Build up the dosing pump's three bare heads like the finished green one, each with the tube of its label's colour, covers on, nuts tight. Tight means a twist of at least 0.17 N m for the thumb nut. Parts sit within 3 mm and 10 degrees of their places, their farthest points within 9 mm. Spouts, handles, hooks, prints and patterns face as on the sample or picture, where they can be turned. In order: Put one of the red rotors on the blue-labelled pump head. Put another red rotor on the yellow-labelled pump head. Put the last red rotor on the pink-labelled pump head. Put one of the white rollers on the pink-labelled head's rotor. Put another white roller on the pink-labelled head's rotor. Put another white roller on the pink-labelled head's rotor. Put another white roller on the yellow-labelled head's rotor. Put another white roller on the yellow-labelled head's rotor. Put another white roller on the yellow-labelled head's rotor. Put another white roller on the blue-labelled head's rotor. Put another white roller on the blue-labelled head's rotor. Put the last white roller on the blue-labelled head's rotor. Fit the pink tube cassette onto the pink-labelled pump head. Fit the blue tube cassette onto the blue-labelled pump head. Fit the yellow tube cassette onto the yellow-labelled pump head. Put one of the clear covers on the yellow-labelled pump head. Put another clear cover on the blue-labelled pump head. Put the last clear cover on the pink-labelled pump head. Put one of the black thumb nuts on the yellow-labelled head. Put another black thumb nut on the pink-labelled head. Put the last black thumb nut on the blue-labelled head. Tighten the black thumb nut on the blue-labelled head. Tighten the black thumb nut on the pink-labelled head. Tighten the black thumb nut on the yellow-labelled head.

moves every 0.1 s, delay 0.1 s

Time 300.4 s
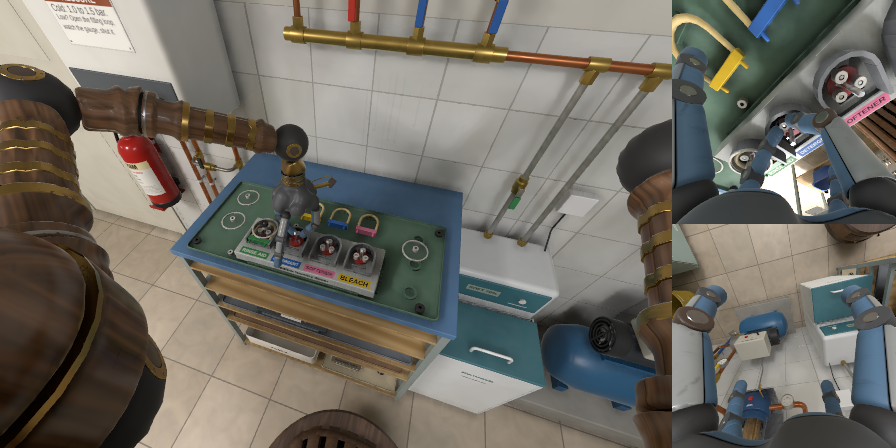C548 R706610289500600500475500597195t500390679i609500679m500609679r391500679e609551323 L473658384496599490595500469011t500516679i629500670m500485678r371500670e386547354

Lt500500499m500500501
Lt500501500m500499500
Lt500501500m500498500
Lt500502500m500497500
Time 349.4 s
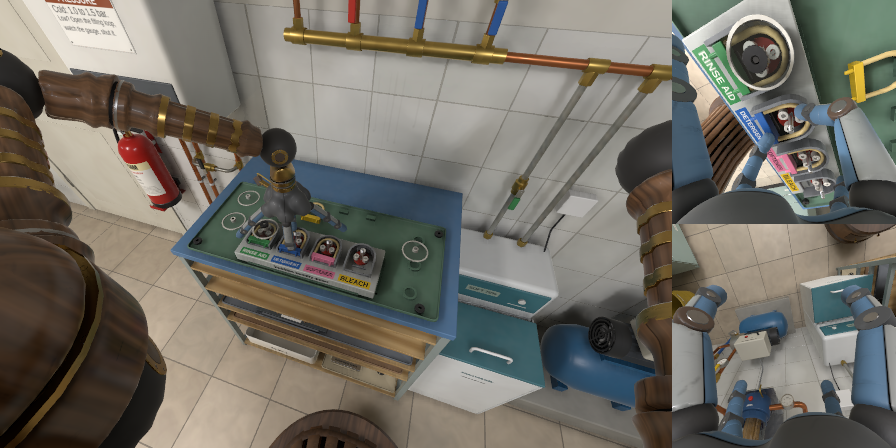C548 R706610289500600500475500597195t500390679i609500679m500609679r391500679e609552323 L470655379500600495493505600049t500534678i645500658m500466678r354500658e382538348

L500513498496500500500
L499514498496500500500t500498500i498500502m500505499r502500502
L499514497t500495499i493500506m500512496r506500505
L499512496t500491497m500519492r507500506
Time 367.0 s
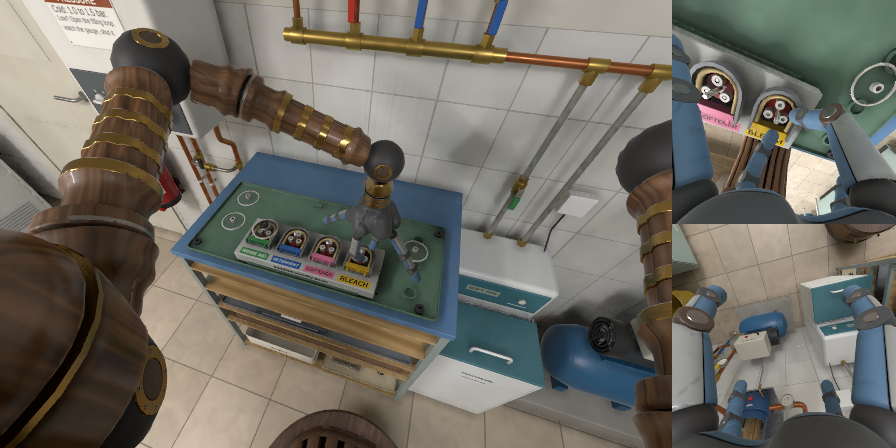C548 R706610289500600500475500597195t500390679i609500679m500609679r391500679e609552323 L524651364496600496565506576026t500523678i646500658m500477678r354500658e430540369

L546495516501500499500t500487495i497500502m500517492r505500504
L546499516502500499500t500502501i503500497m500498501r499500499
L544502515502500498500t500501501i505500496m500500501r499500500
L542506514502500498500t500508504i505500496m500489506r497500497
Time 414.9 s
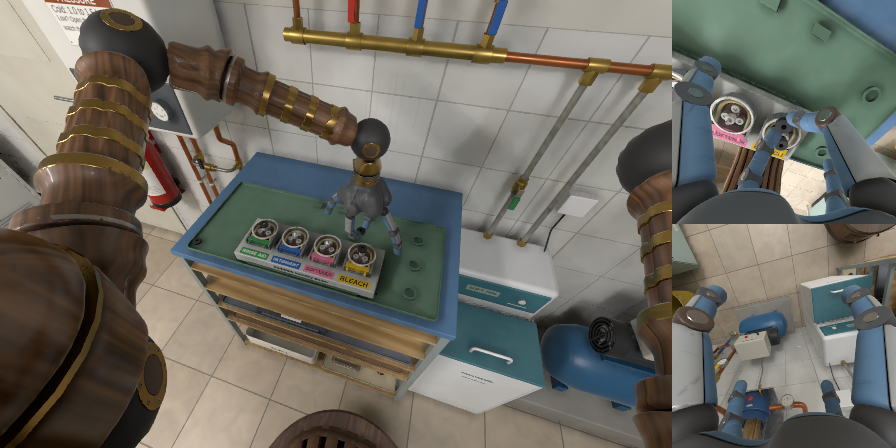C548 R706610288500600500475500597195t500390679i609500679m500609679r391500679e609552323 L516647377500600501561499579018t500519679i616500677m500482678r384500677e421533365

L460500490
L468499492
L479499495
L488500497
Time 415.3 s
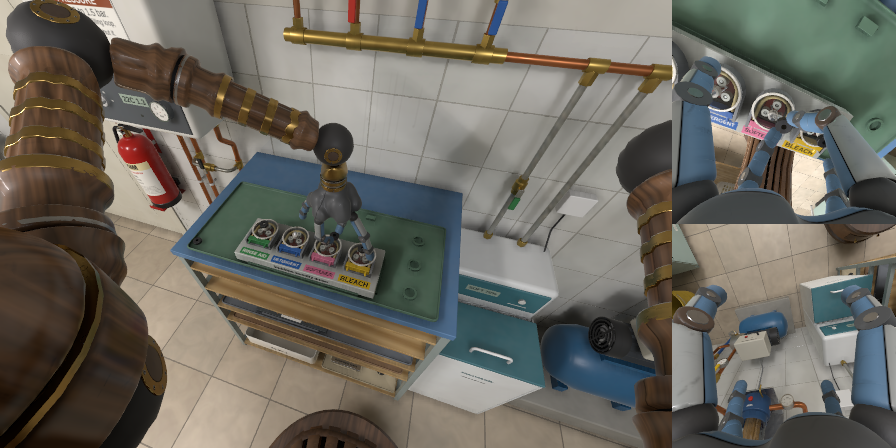C548 R706610289500600500475500597195t500390679i609500679m500609679r391500679e609552323 L499647373500600501562499579018t500519679i616500677m500482678r384500677e406530359

L494500498
hold
hold
hold
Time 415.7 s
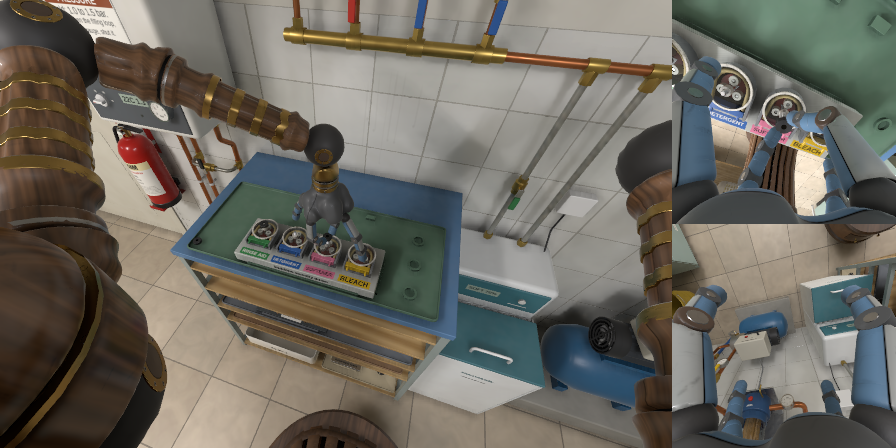C548 R706610289500600500475500597195t500390679i609500679m500609679r391500679e609552323 L495647372500600500561500579018t500519679i616500677m500482678r384500677e403530358

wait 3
L500500499
hold
hold
L500499499
hold
hold
L499502500
L499505500500501500500
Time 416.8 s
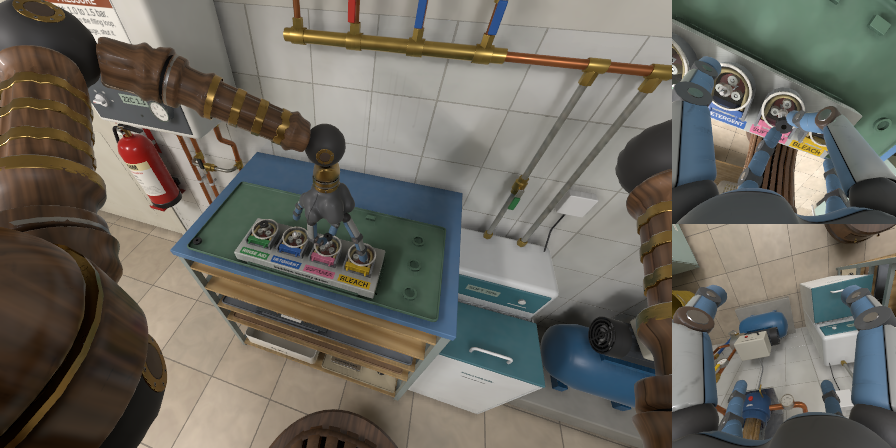C548 R706610289500600500475500597195t500390679i609500679m500609679r391500679e609552323 L496647372500600500561500579018t500519679i616500677m500482678r384500677e403530358

L499505500
L499504499
L499504499
L500505499
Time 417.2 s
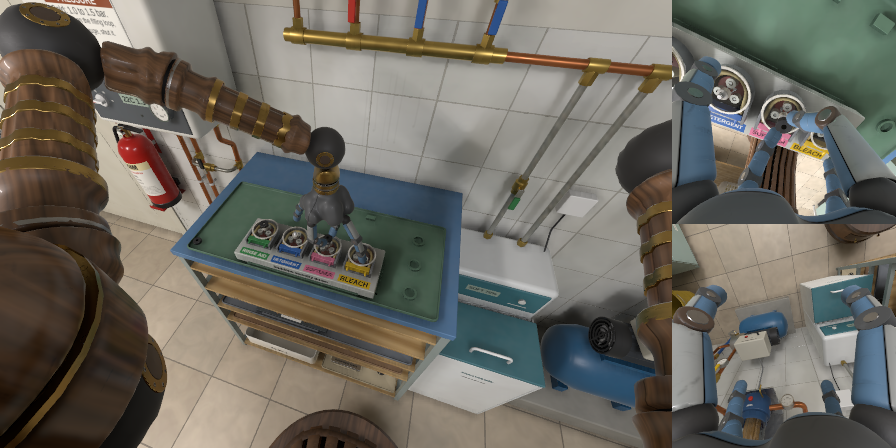C548 R706610289500600500475500597195t500390679i609500679m500609679r391500679e609552323 L495649373500600500562500578018t500519679i616500677m500482678r384500677e403531359

L500503499
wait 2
Lt500493496m499510495
Lt500498499m500503499
Lt500501500m500499500
Lt500501500m500499500
L499501499t500502500m500498500
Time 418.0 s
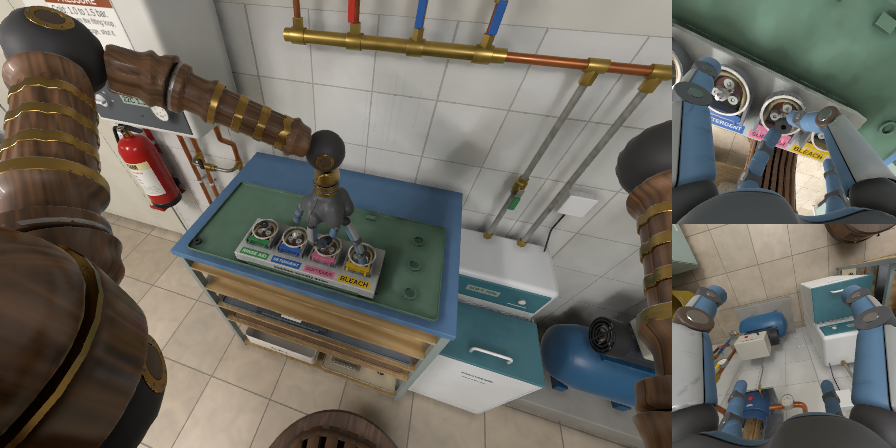C548 R706610289500600500475500597195t500390679i609500679m500609679r391500679e609552323 L496651373500600500562500578020t500519679i616500677m500480679r384500677e404532359

Lt500502500m500498500
Lt500505500i505500497m500495500r494500497
Li516500491m500496500r484500491
Li520500488r480500488
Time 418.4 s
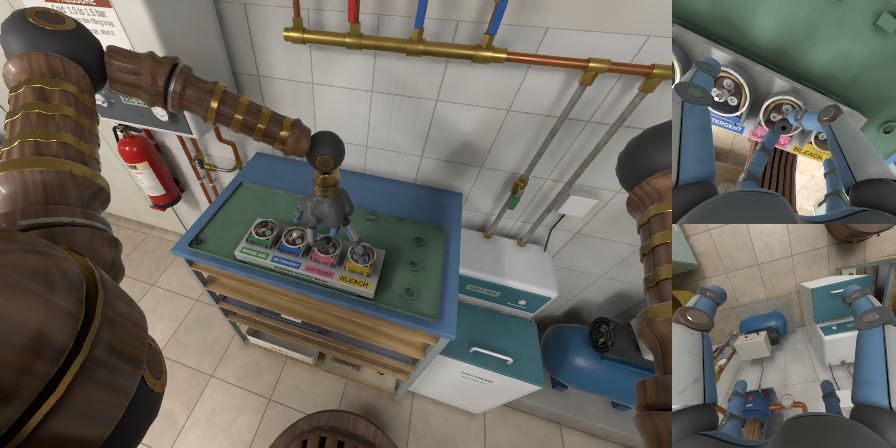C548 R706610289500600500475500597195t500390679i609500679m500609679r391500679e609552323 L495651373500600500562500578025t500523679i617500676m500478679r383500677e404532359

Li520500488r480500487
L499498499i515500490r485500489
L498493499i509500493
L494487500i504500496r494500495
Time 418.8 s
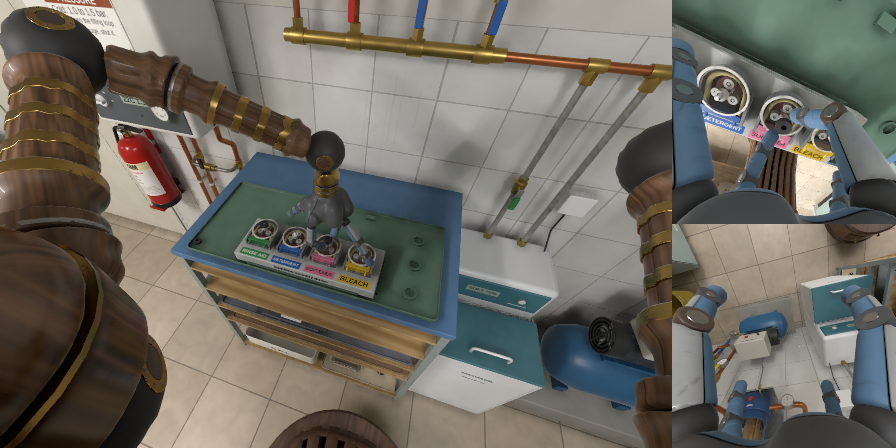C548 R706610289500600500475500597195t500390679i609500679m500609679r391500679e609552323 L495651373500600500562500578031t500525679i641500662m500475679r360500662e404532359

L480487502500501500500i503500497
L465490504499502499500
L453494505499502499500e458509479
L448497506500502500500e451518476
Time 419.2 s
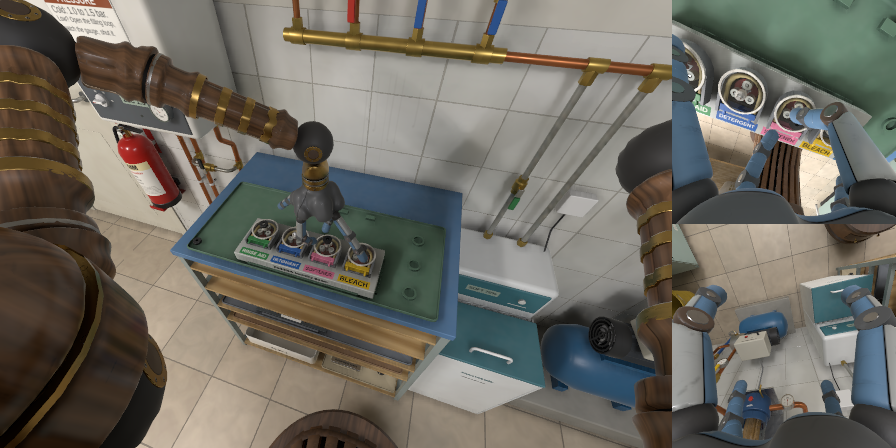C548 R706611288500600500475500597195t500390679i609500679m500609679r391500679e609552323 L487646374500600500563500577031t500525679i645500658m500475679r355500658e395528354

L447500506500502500500e456514474
L447501506500502500500
L448500506500503501500
L448499506500503501500
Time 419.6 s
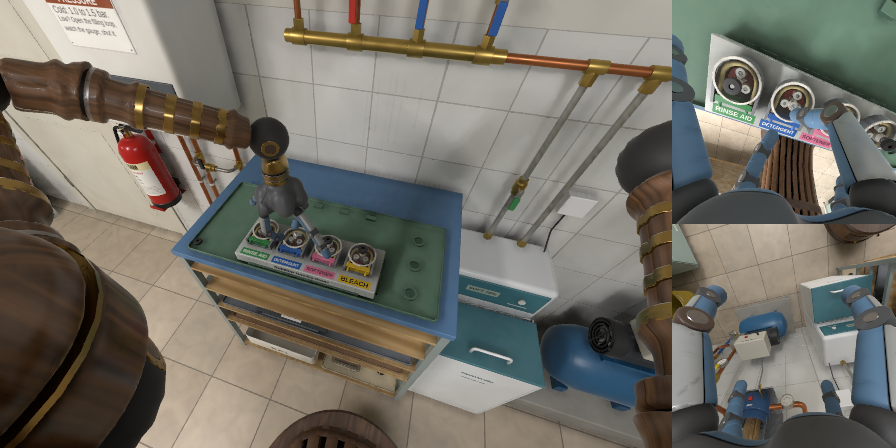C548 R706611289500600500475500597195t500390679i609500679m500609679r391500679e610552323 L465646377501600500566500575031t500525679i646500658m500475679r355500658e376533341

L448499506
L448499506500502500500
L448500506
L448500506500502501500
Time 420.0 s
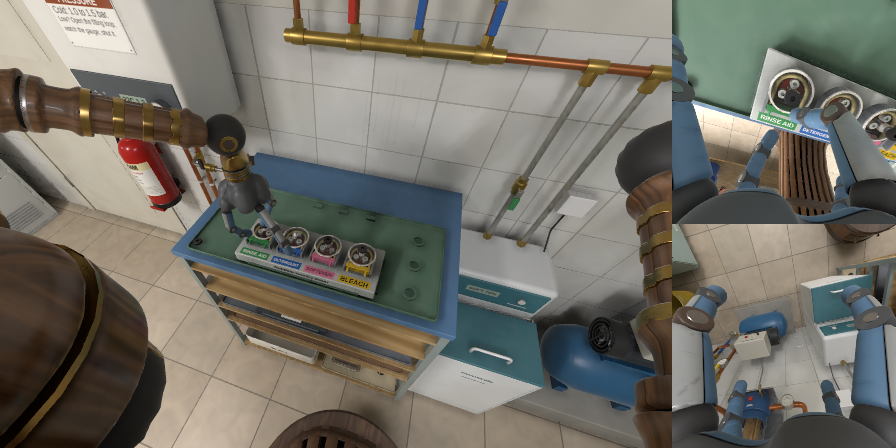C548 R706611289500600500475500597195t500390679i609500679m500609679r391500679e609552323 L442646380501600499569500572031t500525679i646500658m500475679r355500658e362532327

L448500506501503501500
L449500506
L449502506500502501500
L449505505500502501500
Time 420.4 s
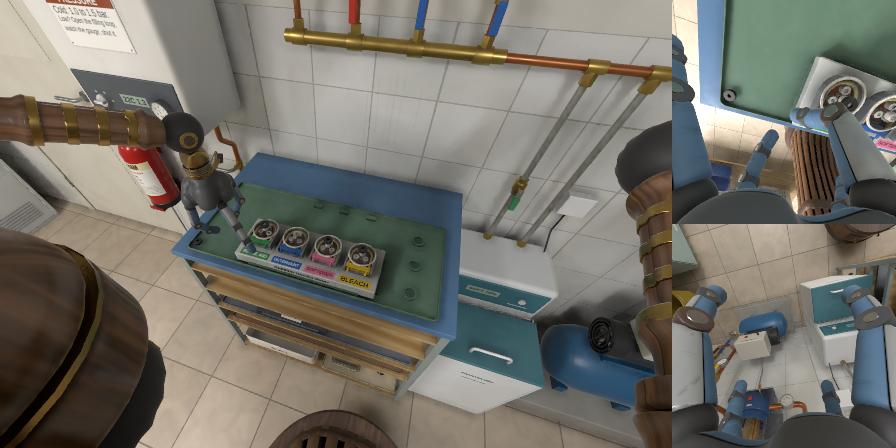C548 R706611289500600500475500597195t500390679i609500679m500609679r391500679e609552323 L420646383501600500572500570031t500525679i646500658m500475679r355500658e353533314

L452511505500502500500
L458516505500502500500
L470521503501502501500
L483522501
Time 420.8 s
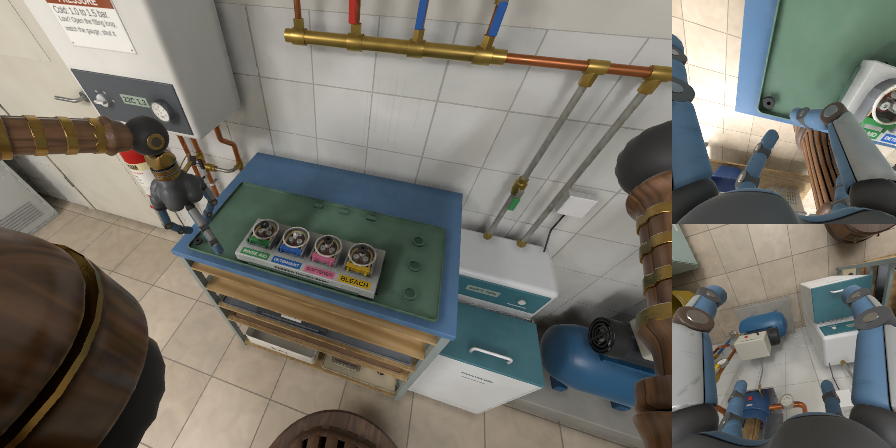C548 R706611289500600500475500597195t500390679i609500679m500609679r391500679e610552323 L399651386501600499574500567031t500525679i646500658m500475679r355500658e348537305

L493517500
L499510499
L501504498
hold
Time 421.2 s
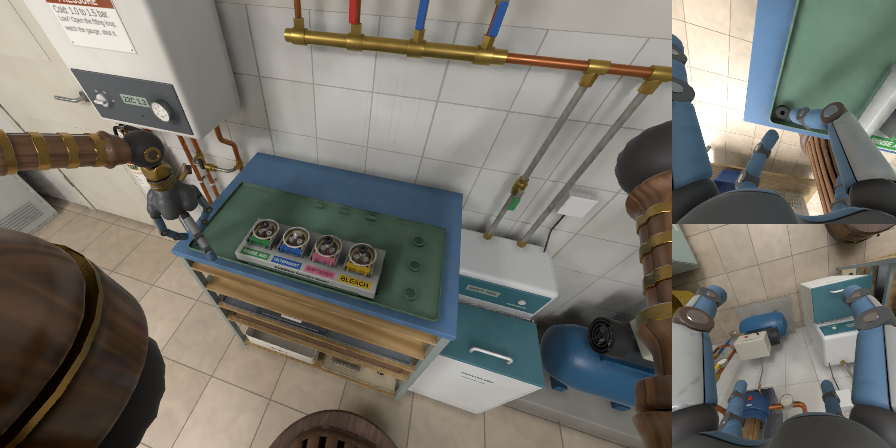C548 R706611289500600500475500597195t500390679i609500679m500609679r391500679e610552323 L394659387500600500575500567031t500525679i646500658m500475679r355500658e347542305

L501499499
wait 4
L501498498
hold
L501498499
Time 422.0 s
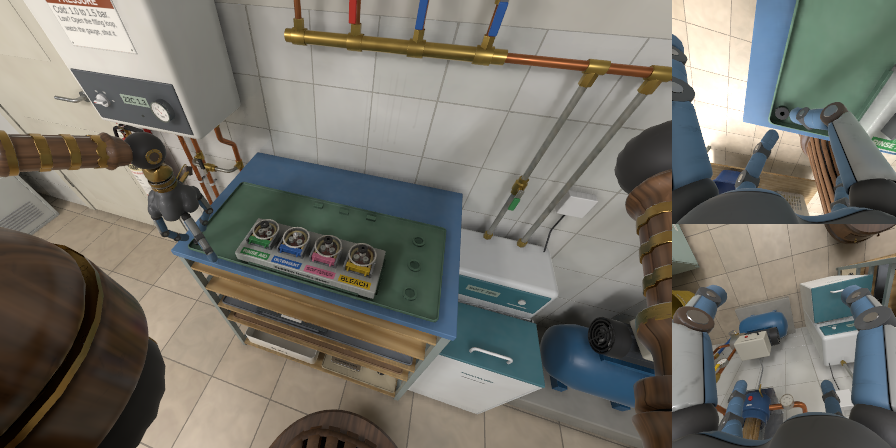C548 R706611289500600500475500597195t500390679i609500679m500609679r391500679e610552323 L394660387500600500575500567031t500525679i646500658m500475679r355500658e347542305

hold
hold
L500505499500501500500
L499512500
L500516500
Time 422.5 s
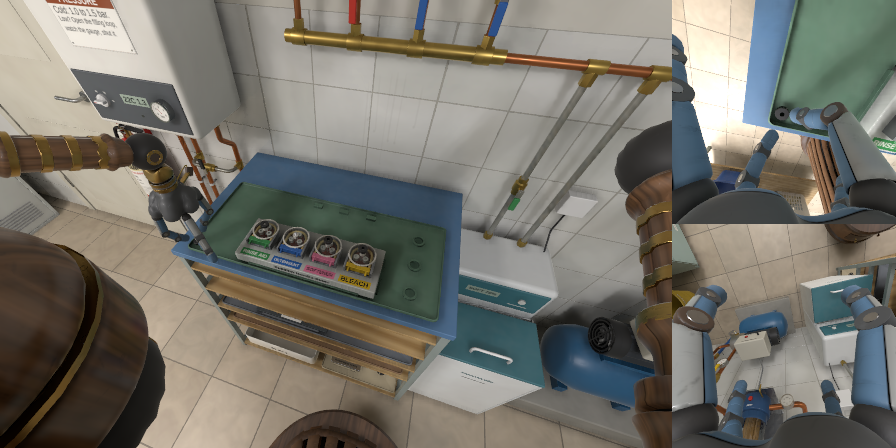C548 R706611289500600500475500597195t500390679i609500679m500609679r391500679e609552323 L394661387500600500575500566031t500525679i646500658m500475679r355500658e347543306

L500516500
L500512499
L501508499
L503505500
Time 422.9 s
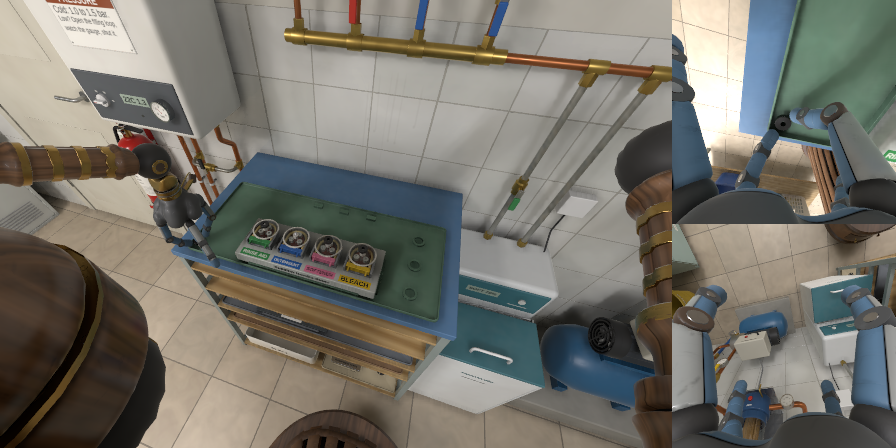C548 R706611289500600500475500597195t500390679i609500679m500609679r391500679e610552323 L394668387500600500575500566031t500525679i646500658m500475679r355500658e347547307

L504503501
L504503502m500499500
L504502502
L503501501
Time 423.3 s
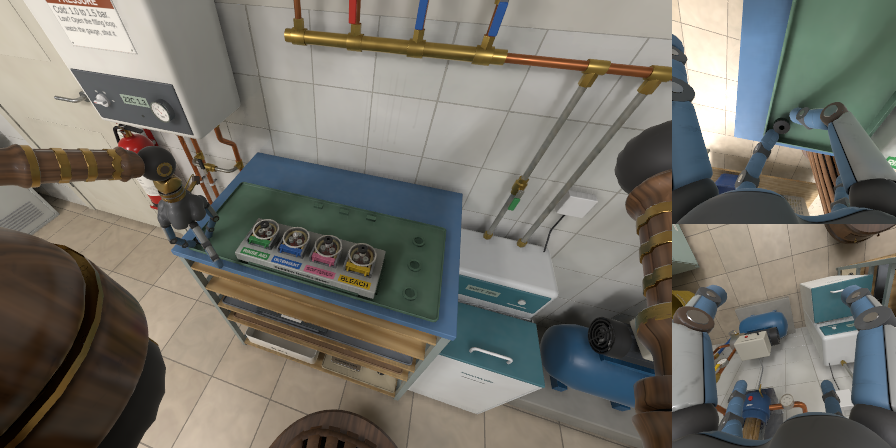C548 R706611289500600500475500597195t500390679i609500679m500609679r391500679e610552323 L395670388500600500575500566031t500525679i646500658m500475679r355500658e347549309

hold
L500499499500500500500
hold
hold
Lt500496500m500504500
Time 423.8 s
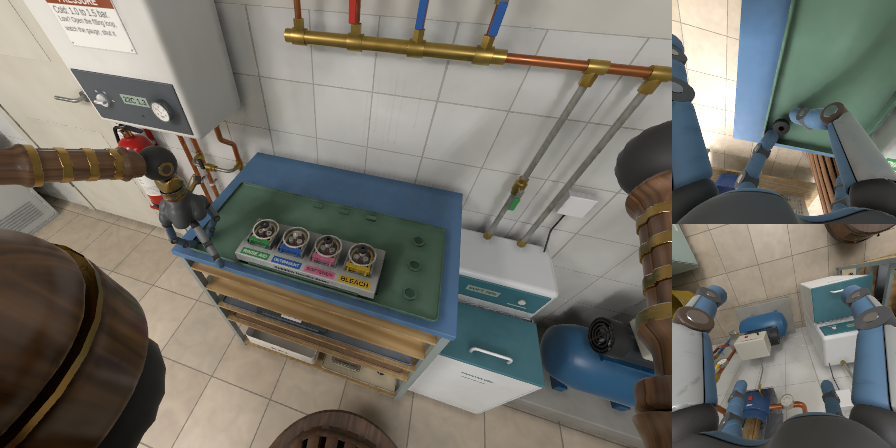C548 R706611289500600500475500597195t500390679i609500679m500609679r391500679e610552323 L396670389500600500575500566032t500525678i646500658m500474679r355500658e348549310

hold
Lt500495500m500505500
L501500499t500496500m500505500
Lt500497500m500505500
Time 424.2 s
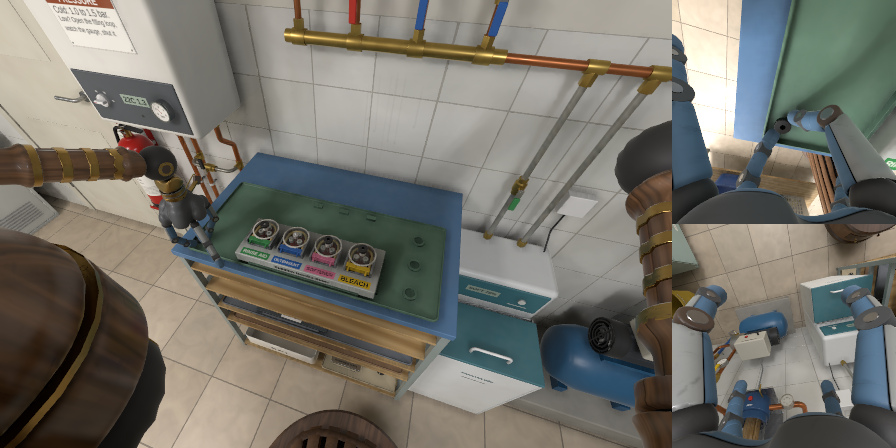C548 R706611289500600500475500597195t500390679i609500679m500609679r391500679e610552323 L395670389500600500575500566024t500520679i646500658m500477679r355500658e348549310

Lt500498499m500504498
Lt500495497i496500504m500509495r504500504
Lt500492495i492500506m500514492r508500506
L501495499t500491495m499514493
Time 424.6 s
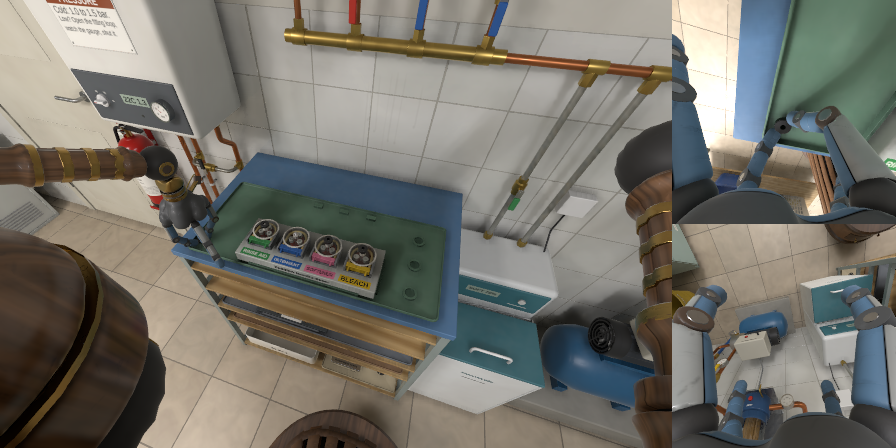C548 R706611289500600500475500597195t500390679i609500679m500609679r391500679e610552323 L396670389500600500575500566020t500519678i644500659m501479678r356500659e348549310

L500486498i492500506r508500506
L503474498i492500506r508500506
L510463498i492500505r508500505
L521459497i492500505r508500505
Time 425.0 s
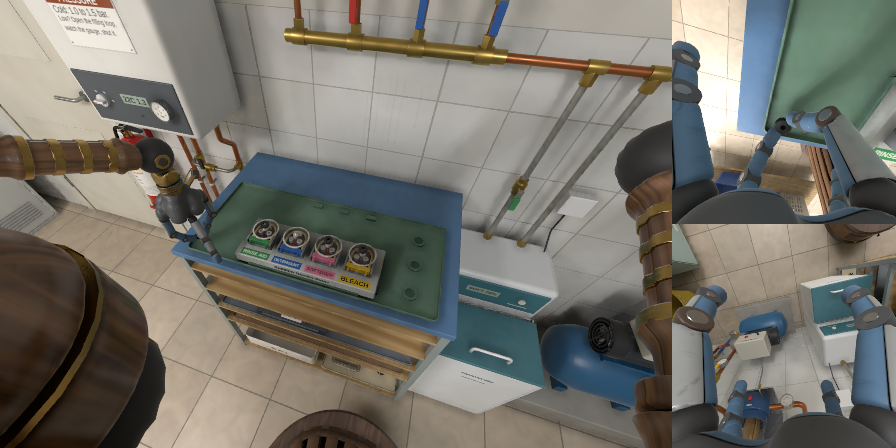C548 R706610289500600500475500597195t500390679i609500679m500609679r391500679e610552323 L397662389500600500575500566019t500518678i634500667m501480678r367500667e348545309

L532462496i492500505r508500505
L542471495i492500505r508500505
L548480494i491500505r509500505
L552489493i492500504r508500504
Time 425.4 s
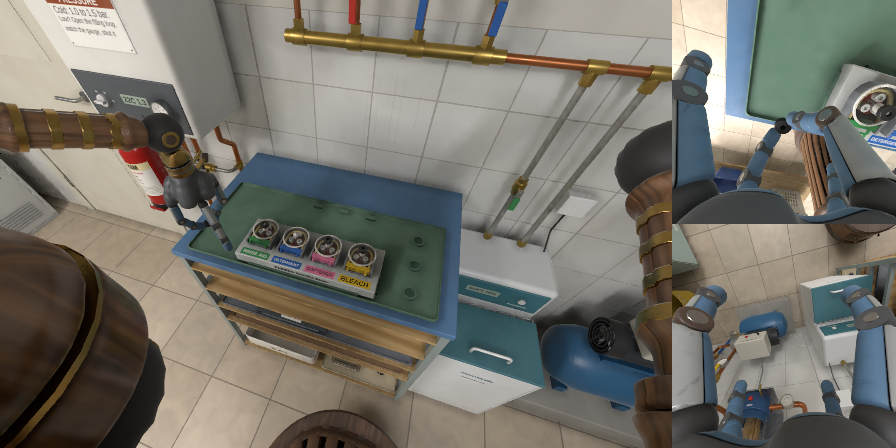C548 R706611289500600500475500597195t500390679i609500679m500609679r391500679e609552323 L411648387500600500575500566019t500518678i624500673m501480678r376500673e351535311

L552494493
L553497493i496500502r504500502
L553499493
L553499493
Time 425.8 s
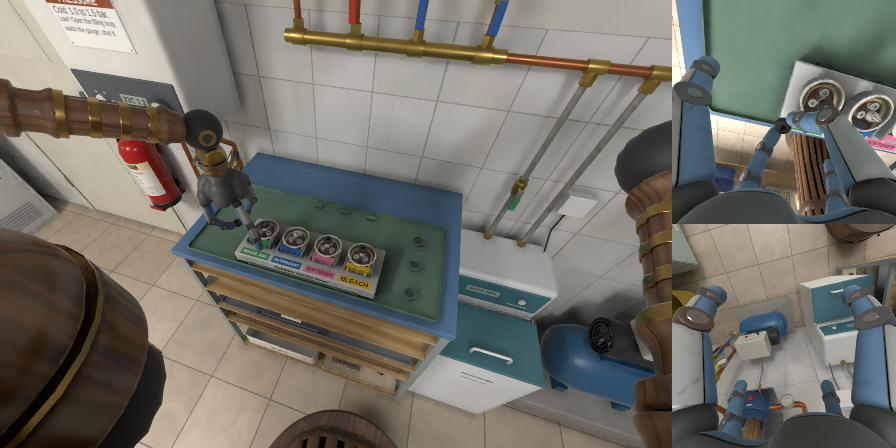C548 R706611289500600500475500597195t500390679i609500679m500609679r391500679e609552323 L434646384500600500575500566019t500518678i617500677m501480678r383500677e359532322

L553499493
L551500493
L550501493
L544501494
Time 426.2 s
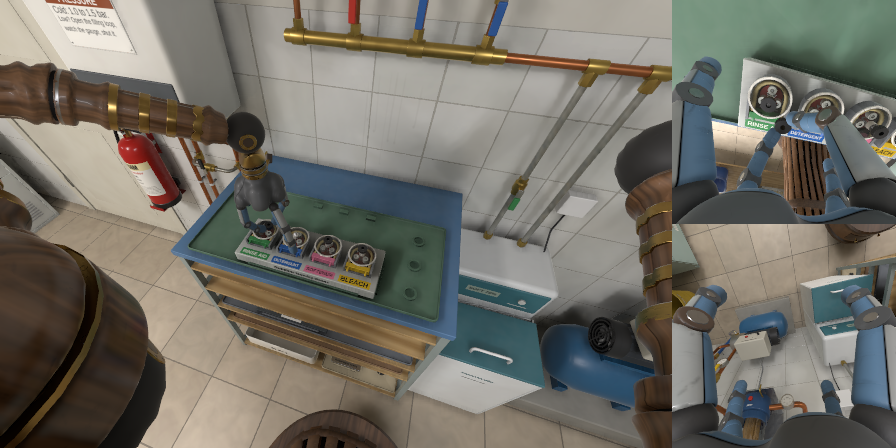C548 R706611289500600500475500597195t500390679i609500679m500609679r391500679e609552323 L457646382500600500575500566019t500518678i616500677m501480678r384500677e370533336

L536501495
L526501496
L515502497
L507502498
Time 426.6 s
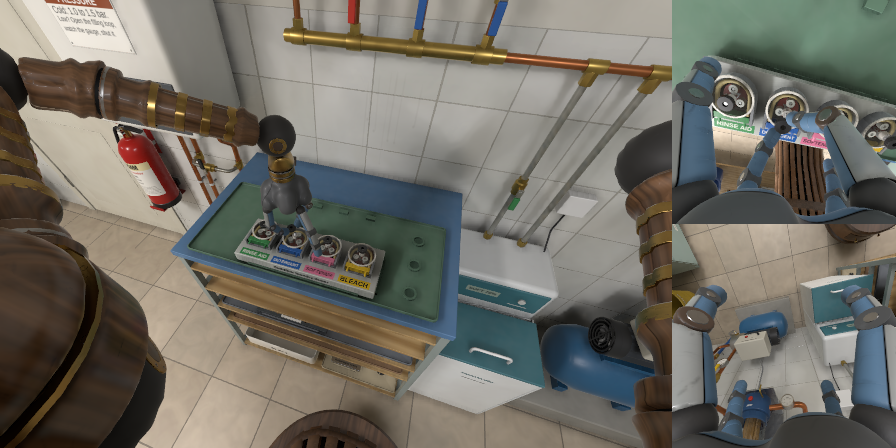C548 R706611289500600500475500597195t500390679i609500679m500609679r391500679e609552323 L471647380500600500575500566019t500518678i616500677m501480678r384500677e381534346

L502501499
hold
hold
hold
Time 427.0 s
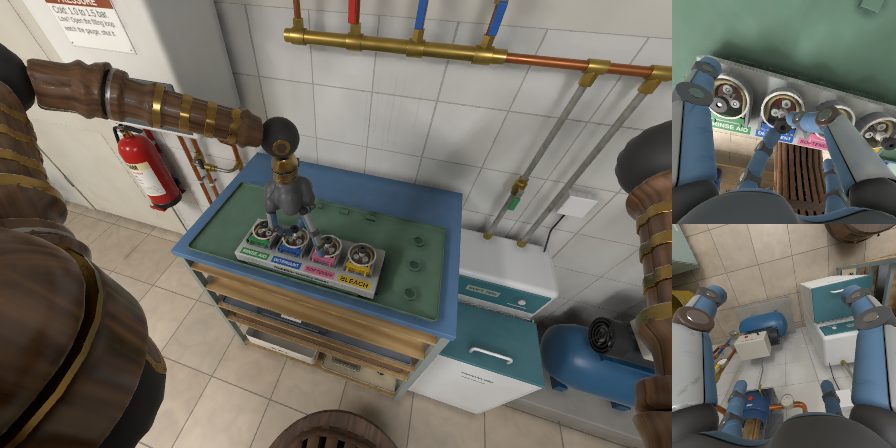C548 R706611289500600500475500597195t500390679i609500679m500609679r391500679e609552323 L472648380500600500575500566019t500518678i616500677m501480678r384500677e382535347

hold
hold
hold
L499500499
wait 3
L499501500500499500500
L499504502
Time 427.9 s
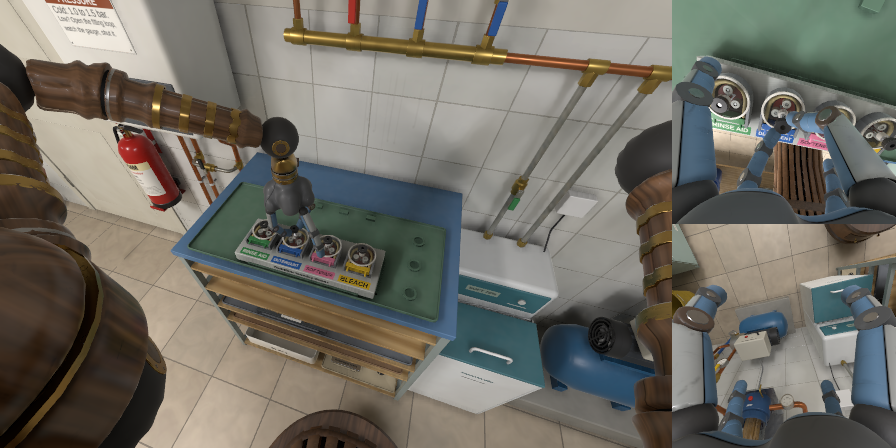C548 R706611289500600500475500597195t500390679i609500679m500609679r391500679e609552323 L472648380500600500575500566019t500518678i616500677m501480678r384500677e382535347

L500505501
L500504500
L500504499
L500505499
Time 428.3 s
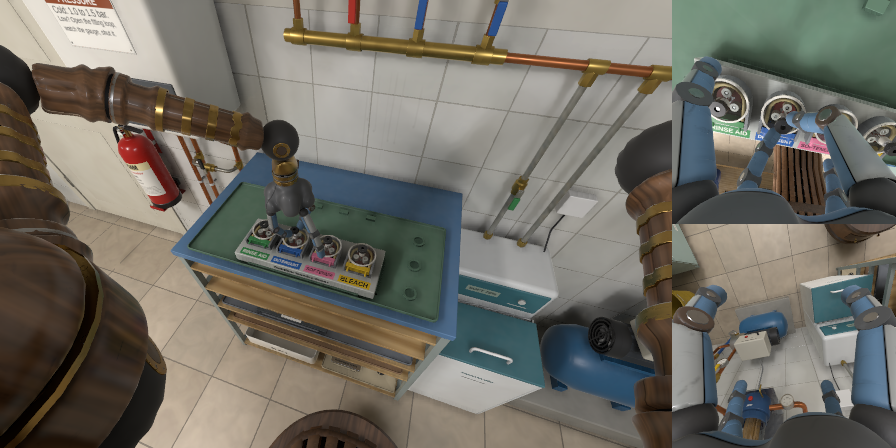C548 R706611289500600500475500597195t500390679i609500679m500609679r391500679e609552323 L472650381500600500575500567018t500518678i616500677m500480678r384500677e382536348

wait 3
Lt500494497m499509495
Lt500498499m500503499
Lt500501500m500499500
Lt500501500m500499500
Lt500502500m500498500
L499500499t500502500m500498500
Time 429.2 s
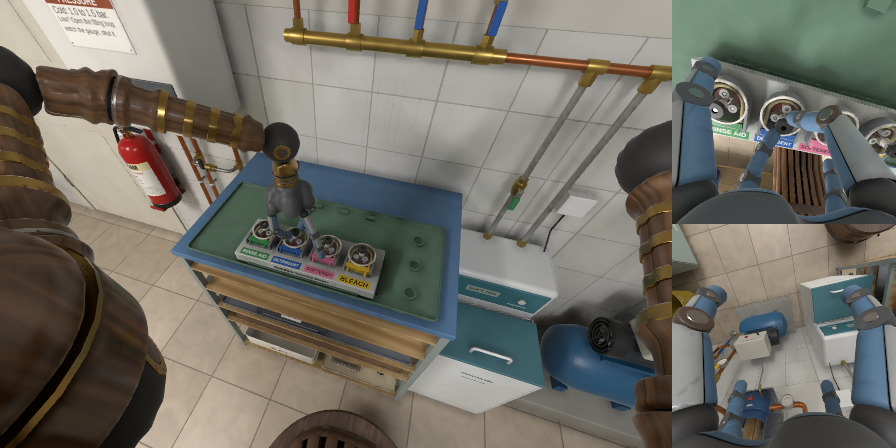C548 R706611289500600500475500597195t500390679i609500679m500609679r391500679e609552323 L472651381500600500575500567021t500519678i616500677m500479678r384500677e382537348

Lt500503500m500497500
Lt500503500i505500497m500498500r494500497
Lt500503500i517500491m500498500r483500491
Lt500503500i520500488r480500489
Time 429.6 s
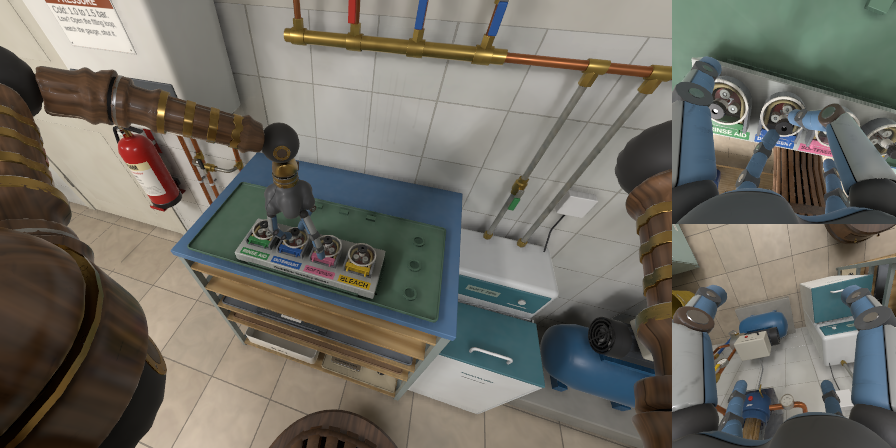C548 R706611289500600500475500597195t500390679i609500679m500609679r391500679e609552323 L472651381500600500574500567027t500522678i617500677m500476678r383500677e382537348

Lt500502501i519500488r482500489
L500495499i514500489r488500491
L500490499i510500492
L499486499i506500495r495500496
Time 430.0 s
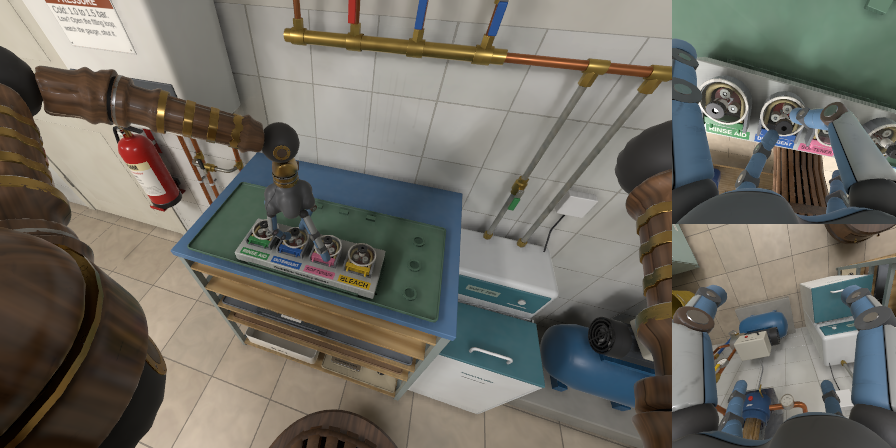C548 R706611289500600500475500597195t500390679i609500679m500609679r391500679e609552323 L472651381500600500574500567031t500525679i639500663m500475678r362500664e382537348

L500485499r495500496
L500487499r495500496
L499492498r496500496
hold
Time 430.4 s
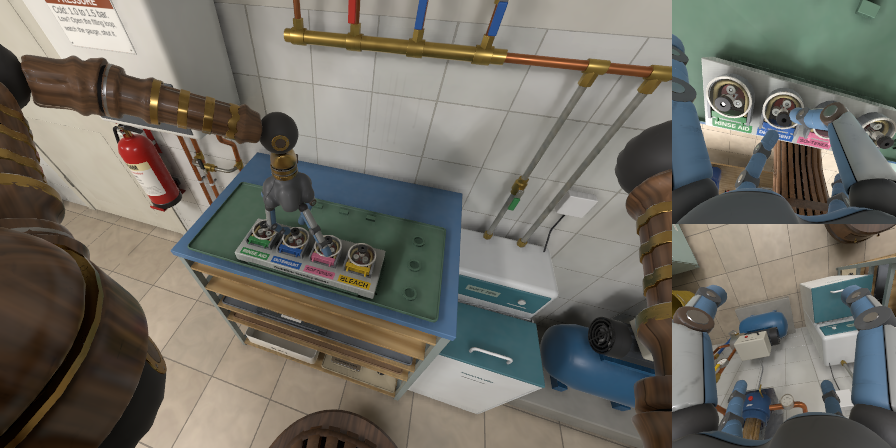C548 R706611289500600500475500597195t500390679i609500679m500609679r391500679e609552323 L472645381500600500574500567031t500525679i645500658m500475678r357500660e382533347

L500499499r497500497
Li501500500r497500497
L500499499
Lt500501500m500499501r495500496
